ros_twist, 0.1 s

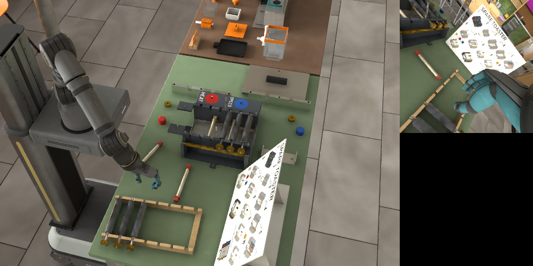R 397 -225 197, -17 -1 -98, 98 6 -17, 32, tips 13 17 105, 17 62 106, 4 61 106. Base. Camera 823 -992 1458, -19 61 -77, 96 26 -3

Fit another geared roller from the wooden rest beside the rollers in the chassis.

twist: {linear: {x: -0.050, y: -0.100, z: -0.230}, angular: {x: 0.00, y: 0.12, z: 0.04}}
gripper: {position: 0.032}
thumb: {thumb_x: 0.000, thumb_y: 0.000, thumb_z: 0.000}
index: {index_x: 0.000, index_y: 0.000, index_z: 0.000}
middle: {middle_x: 0.000, middle_y: 0.000, middle_z: 0.000}
cmd_vel: {linear: {x: 0.000, y: 0.000}, angular: {z: 0.00}}
